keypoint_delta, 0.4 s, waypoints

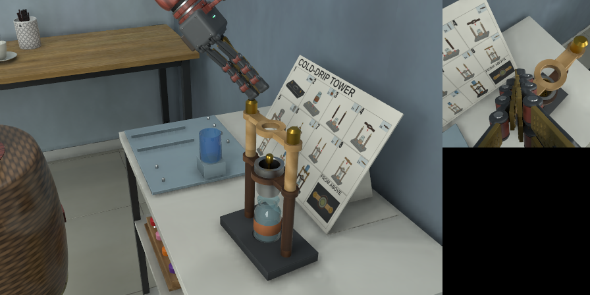R 61 332 848, 64 75 -16, -25 1 -97, 0. Base. Camera 664, -1 48 88, 100 2 0

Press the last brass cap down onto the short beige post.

R504486502495505499494505499 B500499500
